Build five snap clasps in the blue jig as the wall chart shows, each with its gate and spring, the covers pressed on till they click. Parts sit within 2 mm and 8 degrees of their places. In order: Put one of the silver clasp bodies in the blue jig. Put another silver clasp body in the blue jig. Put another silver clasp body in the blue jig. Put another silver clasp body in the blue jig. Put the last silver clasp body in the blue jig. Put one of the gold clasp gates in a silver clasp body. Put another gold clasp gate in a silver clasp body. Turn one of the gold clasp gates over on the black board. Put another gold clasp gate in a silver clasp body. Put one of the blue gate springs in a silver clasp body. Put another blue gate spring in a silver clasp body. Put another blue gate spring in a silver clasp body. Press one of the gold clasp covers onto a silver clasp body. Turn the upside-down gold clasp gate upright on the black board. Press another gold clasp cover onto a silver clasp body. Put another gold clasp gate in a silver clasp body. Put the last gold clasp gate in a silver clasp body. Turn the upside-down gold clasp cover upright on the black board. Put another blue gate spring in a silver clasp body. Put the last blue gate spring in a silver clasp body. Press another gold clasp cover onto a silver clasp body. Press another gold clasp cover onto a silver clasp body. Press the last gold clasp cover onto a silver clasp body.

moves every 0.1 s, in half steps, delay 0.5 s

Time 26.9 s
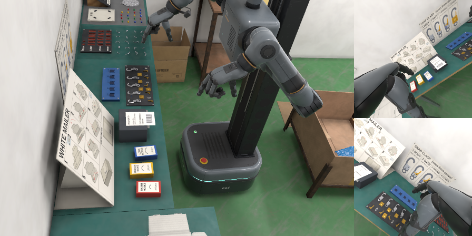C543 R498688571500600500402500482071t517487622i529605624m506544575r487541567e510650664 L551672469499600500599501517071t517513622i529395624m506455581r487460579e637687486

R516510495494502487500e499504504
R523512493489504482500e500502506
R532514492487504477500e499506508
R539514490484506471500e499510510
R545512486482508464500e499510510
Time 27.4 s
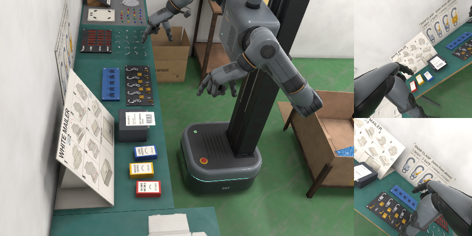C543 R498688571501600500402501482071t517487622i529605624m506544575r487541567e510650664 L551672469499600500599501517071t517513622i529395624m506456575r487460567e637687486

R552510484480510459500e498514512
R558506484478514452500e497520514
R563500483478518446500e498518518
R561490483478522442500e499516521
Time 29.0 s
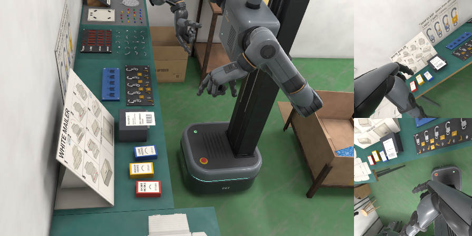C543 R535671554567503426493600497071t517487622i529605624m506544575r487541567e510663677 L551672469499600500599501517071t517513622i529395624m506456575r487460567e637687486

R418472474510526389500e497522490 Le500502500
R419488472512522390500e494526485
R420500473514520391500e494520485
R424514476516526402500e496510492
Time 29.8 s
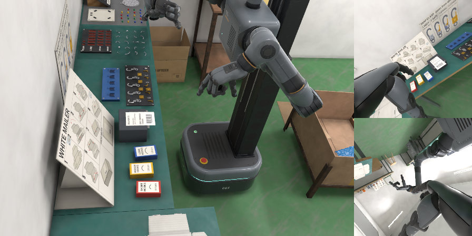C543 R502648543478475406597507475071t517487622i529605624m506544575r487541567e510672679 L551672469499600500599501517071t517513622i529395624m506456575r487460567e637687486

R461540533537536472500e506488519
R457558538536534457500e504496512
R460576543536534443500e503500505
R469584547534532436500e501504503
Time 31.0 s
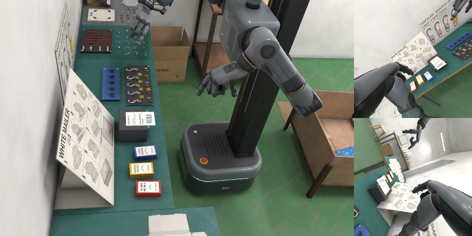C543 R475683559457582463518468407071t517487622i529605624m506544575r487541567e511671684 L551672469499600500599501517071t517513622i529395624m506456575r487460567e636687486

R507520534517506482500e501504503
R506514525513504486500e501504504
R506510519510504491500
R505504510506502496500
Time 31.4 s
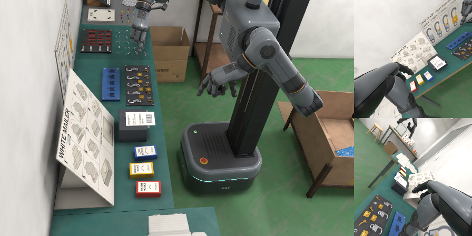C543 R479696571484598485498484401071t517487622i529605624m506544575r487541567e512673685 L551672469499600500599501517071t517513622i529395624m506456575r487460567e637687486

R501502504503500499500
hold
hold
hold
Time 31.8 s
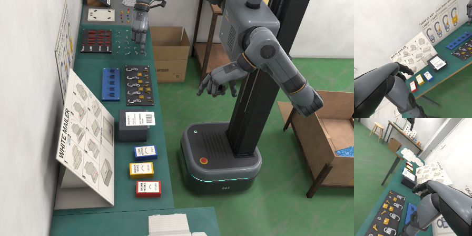C543 R481700579498600497492497400071t517487622i529605624m506544575r487541567e512674686 L551672469499600500599501517071t517513622i529395624m506456575r487460567e637687486

Le487512496
Le471528492
Le469528492
R500500500 Le467528493
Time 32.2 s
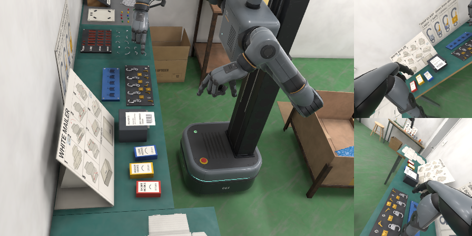C543 R482701580500600500492500400071t517487622i529605624m506544575r487541567e512673686 L551672469499600500599501517071t517513622i529395624m506456575r487460567e637687486

Le467526493
Rt500505502i499490502 L496500505500506500500t500495502i499510502
R499504502t500511502i499484500 L489504507500516500500t500489502i498516500
R497508503t500511501i499485498 L475514519500528500500i499515498
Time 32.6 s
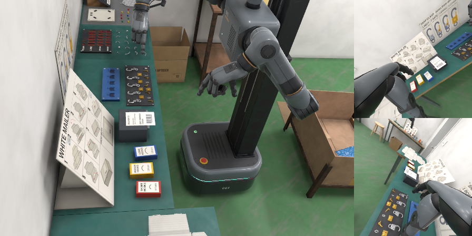C543 R482701580500600500492500400071t517487622i529605624m506544575r487541567e512673686 L551672469499600500599501517071t517513622i529395624m506456575r487460567e634690485

R494514504t500511500i499488492 L453526539500540500500t500489500i499512492
R490520503t500509496i499489486 L435536554500546500500t500490496i499511486
R490528505t500512489i499489487 L426542564500546500500t500490491i499511487
R489534507t500513485i499490492 L424546567500544500500t500488485i499510492
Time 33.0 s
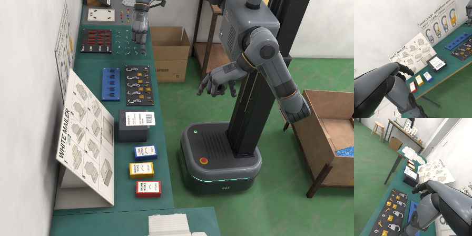C543 R482701580500600500492500400066t517489623i528600625m506544575r487541567e512674686 L550672470499600500599501514066t517511623i528400625m506456575r487460567e628695484

R489540507t500511487i499490497 L424548567500542500500t500489487i499510497
R489546507t500510493i499489499 L426550568499542502500t500490492i499511500
R489550507t500510498i500495500 L427552566501540503500t500490497i499505500e472468488
R492550506t500511499i500495500 L429554567501538503500t500489499i499505500e466460488
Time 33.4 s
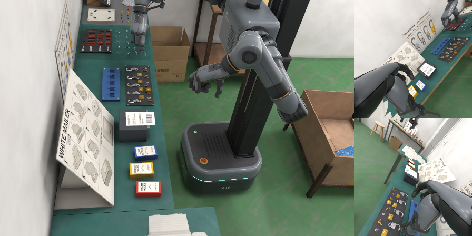C543 R480704581500600500492500400041t517504622i527580614m506544575r487541567e512675687 L539678478500600500599500484041t517496622i527420614m506456575r487460567e625694482

R492552504t500500499i500499500m500500499r500500499 L428556569499536502500t500499499i500501499m500500499e460458488
R494552504t501500499i500496498m500500497r500500497 L431556567501536503500t501500499i500504498m500500498r500500498
R494552504t500499500i500499500m500499500r500499500 L431558565501534503500t500501500i500501500m500501500r500500501
R497550503t500502501m500500501r500500501 L434562564501532503500t500498501m500500501r500500501
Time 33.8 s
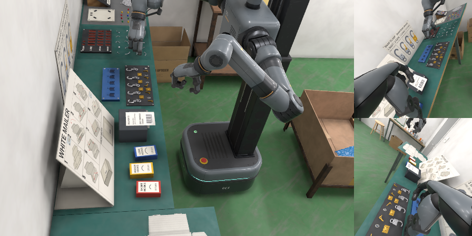C543 R478713582500600500492500400021t517519608i526568609m506544575r487541567e513679687 L523689493500600500589499454022t517482608i526432609m506456575r487460567e618690480

R495548503t500504500i500500501 L436564565501532503500t500496500i500500501m500500501r500500501
R497546501t500503500i500500501 L437566567501532503500t500495500
R497542501i500497499m500500499r500500499 L440570571499530502500t500499499i500502499
R499538502i500499500m500499500r500499500 L445572570499528502500t500497499i500504499m500500498r500500498
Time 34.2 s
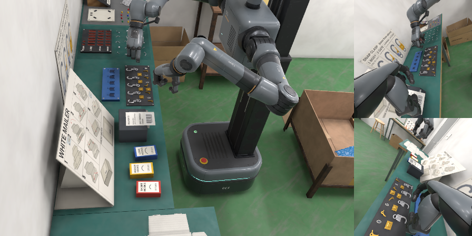C543 R476725583500600500491500400014t518523607i526564608m506544574r487541565e514684688 L508701508501600500573499432015t518477607i526436608m506456574r487460566e609680477

R499534502t500501500i500499500r500499500 L450576567499526502500t500501500i500500501m500501500r500500499
R500530500t500501500i500501500e501506498 L457578564499524502500t500498500i500501500m500500499
R500526500i500501500 L464578557499520502500i500498501m500500501r500500501
R500520500500500500500m500501500r500501500 L473574548499514502500
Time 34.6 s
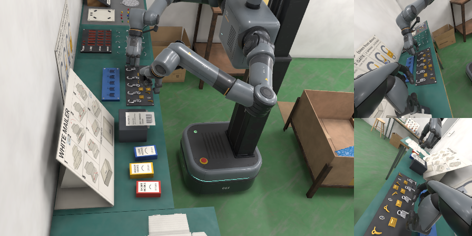C543 R476735583500600500491500400011t518527607i526564609m506544575r487540567e515688688 L495715522501600500555500416011t518473607i526436609m506456575r487460567e591684478

R502518501 L481564536
R502512501 L490550524i500499500
R502508501 L497536514
R500506500 L500522506
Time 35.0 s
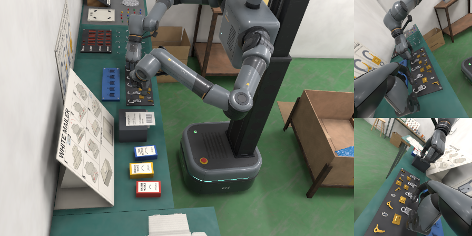C543 R475742584500600500491500400009t518528607i525563609m506543575r487540567e515691688 L485731535501600500538499408009t518472607i525438609m506456574r487460566e575696484

hold
hold
hold
hold
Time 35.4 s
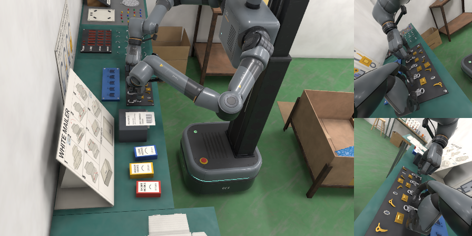C543 R475746584500600500491500400009t518528607i525564609m506544575r487540567e516693688 L481744542500600500534499406008t518471607i525436609m506456575r487460567e569703489

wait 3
L497510497
L493522496
L495524496
L498518499
L500510500
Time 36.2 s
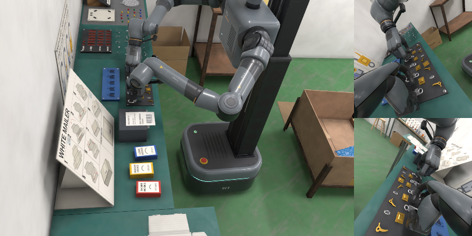C543 R475747584500600500491500400009t518528607i525564609m506544575r487541567e516693688 L481746543500600500534500406008t518471607i526436609m506456575r487460567e569704490

L500506500
hold
hold
hold
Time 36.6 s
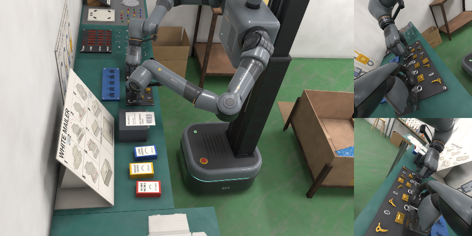C543 R475747584500600500491500400009t518528607i525564609m506544575r487541567e516693688 L480750542500600500534500406008t518471607i526436609m506456575r487460567e569705491

Lt500496501i500505500
hold
Li500505500
Lt500497500i500505500
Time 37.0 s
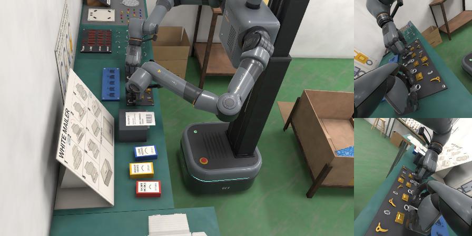C543 R475747584500600500491500400009t518528607i525564609m506544575r487541567e516693688 L480751542500600500534500406008t518471607i526436609m506456575r487460567e569706491

Lt500500499i500502499
Lt501498497i500504497m500500498r500500498
Lt501495496i500505496m500500497r500500497
hold
L499496502t501493498i500506498m500500497r500500497
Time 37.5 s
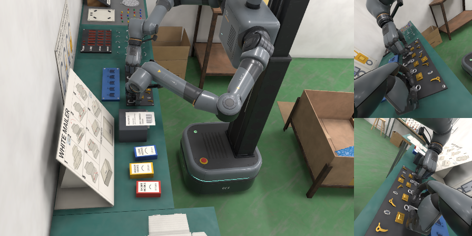C543 R475747584500600500491500400009t518528607i525564609m506544575r487541567e516693688 L480751542500600500534500406004t518468608i525440610m506456575r487460567e569706491

L499488502m500500497r500500497
L493476502m500500497
L482466504500502500500i500506496m500500497r500500497
L458466511500504500500
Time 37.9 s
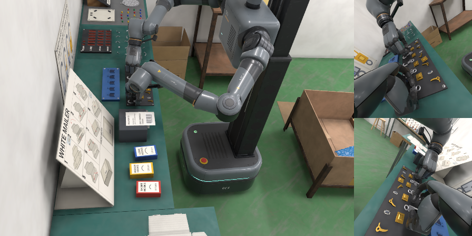C543 R475747584500600500491500400009t518528607i525564609m506544575r487541567e516693688 L480751542500600500534500406004t517469607i525441609m506456573r487460564e569706491

L431476517500506500500m500500497r500499497
L415488520500506500500
L417498520500506500500t501493497m500500497r500499498
L431506517
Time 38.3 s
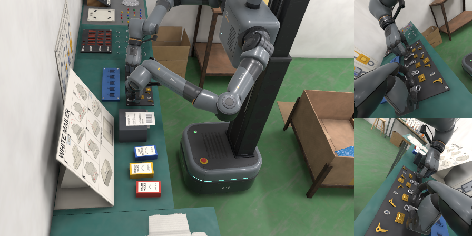C543 R475747584500600500491500400009t518528607i525564609m506544575r487541567e516693688 L479748542500600500534500406004t517469608i525441610m506456569r487460561e568705491

L447512514497504501500
L461514508m500499498r500499499
L478516503
L491512501
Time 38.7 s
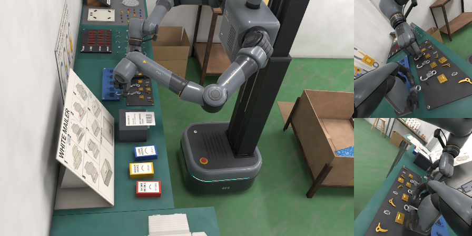C543 R475747584500600500491500400009t518528607i525564609m506544575r487541567e516693688 L464744546500600500530500405004t517469608i525441609m506456566r487459558e555703499

hold
hold
hold
hold
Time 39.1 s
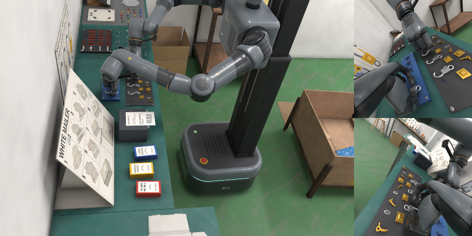C543 R475747584500600500491500400009t518528607i525564609m506544575r487541567e516693688 L453746549500600500528499404004t517469608i525441609m506455564r487458557e544700510

hold
hold
hold
R495508496 L500502500500496500500
R489516494 L498504499500492500500
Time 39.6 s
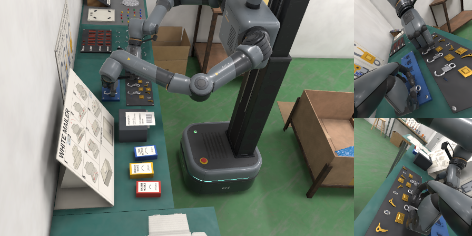C543 R475747584500600500491500400009t518528607i525564609m506544575r487541567e516693688 L453747549500600499528500404005t517469608i525441609m506455563r486458557e543701511

R491520495 L498508499
R499518497 L500510500
R500512500 L502508501
R502508501 L502504501
hold
L500502500
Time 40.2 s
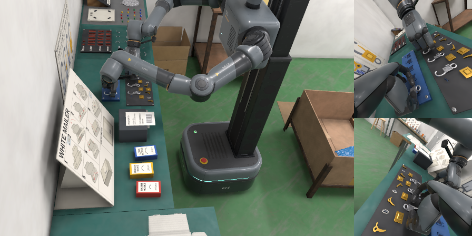C543 R474749583500600500491500400009t518528607i525564609m506544575r487541567e515694686 L452748549500600499531499405005t517469608i525441609m506455563r486458557e544701510

hold
hold
hold
Rt500505500i500495500 Lt501496499i500503499
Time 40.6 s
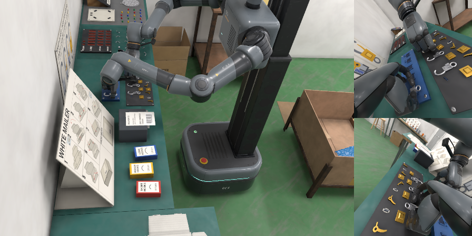C543 R474751583500600500491500400009t518528607i525564609m506544575r487541567e515695686 L452750549500600499532500405005t517469608i525441609m506455563r486458557e544702510

Lt500500501i500501500
Lt500501500i500499500
Rt500499500i500498500 Lt500502500i500498500
Rt500499499i500498499m500500499 Lt500503500i500497500
Rt500502498i500496498m500500497r500500497 Lt500502500i500496500m500501504r500501503
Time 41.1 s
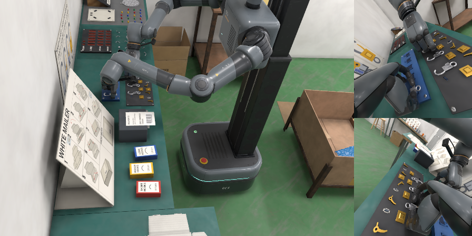C543 R474751583500600500491500400009t518528607i525564609m506544575r487541567e515695686 L452750549500600499531500405005t517469608i525441609m506455563r486458557e544702511

Rt501505497i500495497 Lm500500506r500501505
Rm500500497r500500497 Lm500500506r500501505
R500494500t501506498i500494497m500500497r500500497 L500494500t500500499i500499500m500500506r500501506
R500488500m500500497r500500497 L500488500m500500505r500501505
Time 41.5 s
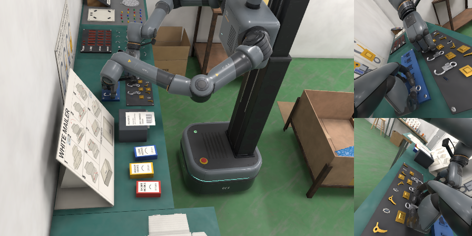C543 R474751583500600500491500400004t518531608i525560609m506544575r487541567e515695686 L452750549500600499531500405006t517470608i525440609m506455563r486458557e544702511

R492478504m500500497r500500497 L508478501m500501505r500501504
R480468508m500500497r500500497 L525472502e518492472
R458466507 L547474503500502500500r500500501
R432474500500498500500m500500497r500501497 L571484509
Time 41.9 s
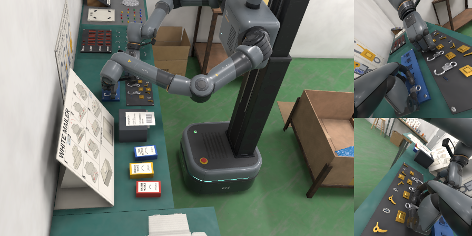C543 R474751583500600500491500400004t518531607i525559609m506544572r487541564e515695686 L452750549500600499531500405009t517472608i525436609m506455569r487459561e544702511

R421488496 L582498513503504499500
R421498490500498500500m500500497 L581510517
R433508486r500501499 L566518522
R448514485 L547522524501502498500
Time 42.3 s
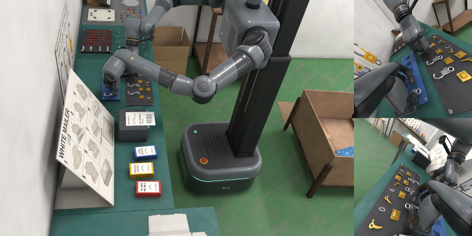C543 R471746584500600500491500400004t518531607i525559609m506544568r487541560e515693686 L456745549500600499531499405009t517471607i525436609m506457574r487460566e546701508

R465514486 L529522520
R480514491 L514520515
R493510496 L506514508
R499504497
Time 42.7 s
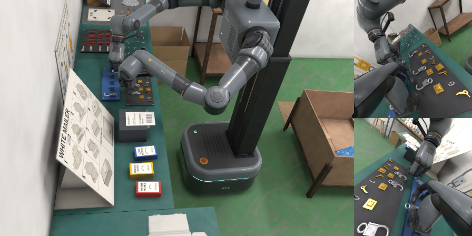C543 R454744582500600500493500400004t518531607i525559609m506544565r487542557e511692676 L473745552499600500529500404009t517471607i525436609m506457575r487460566e558704497

hold
hold
R500500500500498500500
hold
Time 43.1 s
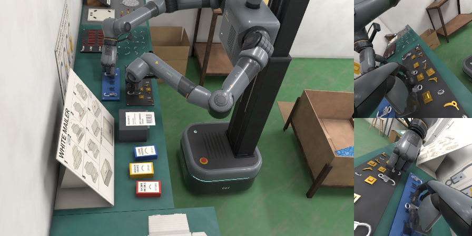C543 R448747580500600500493500400004t518531607i525559609m506544564r486542557e510693667 L478749556500600500529500404009t517471607i525436609m506457575r487460566e562707496

hold
hold
R501500498500498500500 L499502502
R501502496500494500500 L497504501
R501506496 L497506501
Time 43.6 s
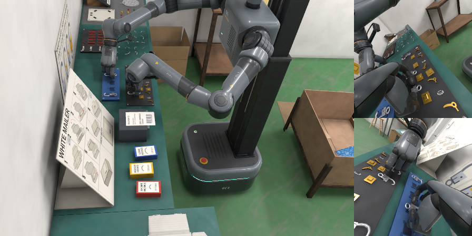C543 R448748580500600500493500400004t518531607i525559609m506544564r486542557e510693666 L478750556500600500529500404009t517471607i525436609m506457575r487460566e562707496

R501508498 L500508500
R500508500
R500506500 L502502501
hold
hold
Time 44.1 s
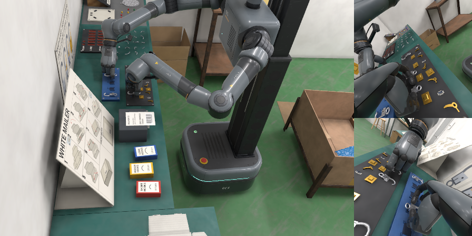C543 R448748579500600500496500400004t518531607i525559609m506544564r486542557e510693665 L478750556500600500529500404009t517471607i525436609m506457575r487460566e562707496

L500500500
hold
hold
Rt500503499i500497499 Lt500495500i499505500
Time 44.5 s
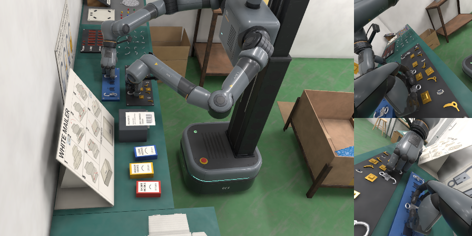C543 R448749579500600500496500400004t518531607i525559609m506544564r486542557e510694665 L478751556500600500529500404009t517471607i525436609m506457575r487460566e562708496

Rt501500500i500499500
Rt500499500i500501500 Li499505500
Rt500498500i500502500 L500500500t500501500i499505499
Rt500497500i501503500 Li500502498
Rt500498500i501504500m500499504r500499504 Lt501498498i500504497m500500498r500500498
Rm500499507r500499505 Lt502494497i500504497m500500497r500500497
Rm500499507r500499505 Lt501494497
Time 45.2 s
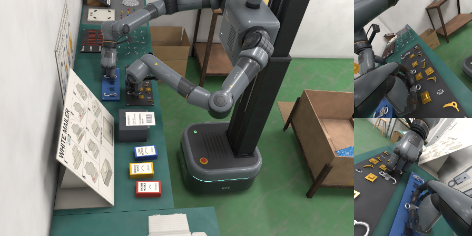C543 R448749579500600500496500400004t518530607i525559609m506544564r486542557e510694665 L478751556500600500529500404004t517468607i525440609m506457575r487460566e562708496

R502494501t499501500m500500506r500499505 L500496500t501493497i499505498m500500497r500500497
R500488500m500501504r500499505 L500488500m500500497r500500497
R505480510m500501503 L493476502t501493498m500500497
R516474527e501486540 L482466502m500500497r500500497
